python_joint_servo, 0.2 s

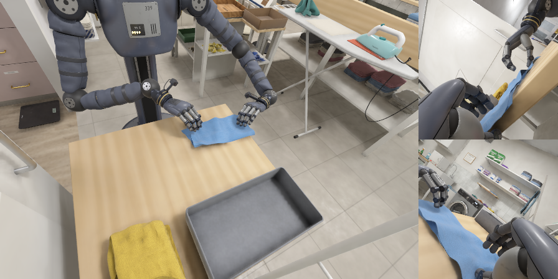R joints 18 19 -60 118 -25 -49 49, 469 74 830, 55 32 -77, 66 39 64, 33, tips 15 23 124, 21 71 125, 4 71 125, -13 72 121, -27 73 110. L joints 12 51 -22 75 152 -66 -121, 509 281 804, 46 -69 -56, -5 61 -79, 33, tips 15 -23 124, 21 -70 125, 4 -71 125, -13 -70 121, -28 -72 109. Torso joints 628. Base. Camera 929 -160 1389, -52 36 -77, 44 89 12
right.servo_j([0.309, 0.327, -1.042, 2.061, -0.442, -0.852, 0.862])
right.gripper.move(0.033)
right.move_thumb(0.015, 0.023, 0.124)
right.move_index(0.021, 0.071, 0.125)
right.move_middle(0.004, 0.071, 0.125)
right.move_ring(-0.013, 0.072, 0.121)
right.move_little(-0.027, 0.073, 0.110)
left.servo_j([0.207, 0.898, -0.390, 1.314, 2.661, -1.158, -2.111])
left.gripper.move(0.033)
left.move_thumb(0.015, -0.023, 0.124)
left.move_index(0.021, -0.070, 0.125)
left.move_middle(0.004, -0.071, 0.125)
left.move_ring(-0.013, -0.070, 0.121)
left.move_little(-0.028, -0.072, 0.109)
torso.move(0.628)
base.move(0.000, 0.000, 0.000)

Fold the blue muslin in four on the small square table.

right.servo_j([0.307, 0.327, -1.041, 2.056, -0.445, -0.847, 0.864])
right.gripper.move(0.037)
right.move_thumb(0.015, 0.020, 0.125)
right.move_ring(-0.013, 0.071, 0.121)
left.servo_j([0.197, 0.884, -0.353, 1.314, 2.630, -1.170, -2.086])
left.gripper.move(0.029)
left.move_thumb(0.015, -0.022, 0.124)
left.move_index(0.021, -0.066, 0.125)
left.move_middle(0.004, -0.067, 0.125)
left.move_ring(-0.013, -0.065, 0.121)
left.move_little(-0.028, -0.067, 0.109)
